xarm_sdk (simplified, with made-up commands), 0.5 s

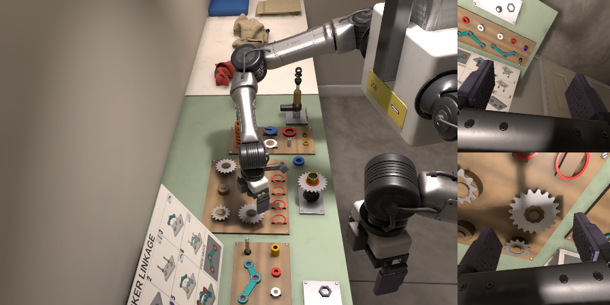R 460 -14 87, 0 0 -100, -31 95 0, 94. L 371 498 433, 0 0 -100, 0 100 0, 94. Base. Camera 651 876 1040, -11 -76 -64, -98 19 -6
right.set_servo_cartesian([459.9, -13.8, 86.8, -179.9, -0.3, -161.8])
right.set_gripper_position(850)
left.set_servo_cartesian([371.2, 498.3, 433.2, 179.9, 0.0, 180.0])
left.set_gripper_position(850)
base.move(0.0, 0.0, 0.0)

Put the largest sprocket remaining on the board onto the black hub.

right.set_servo_cartesian([469.4, -11.8, 45.3, -179.7, 0.0, -162.5])
left.set_servo_cartesian([371.0, 498.7, 433.2, 180.0, 0.0, 180.0])
base.move(0.0, -0.1, 0.0)
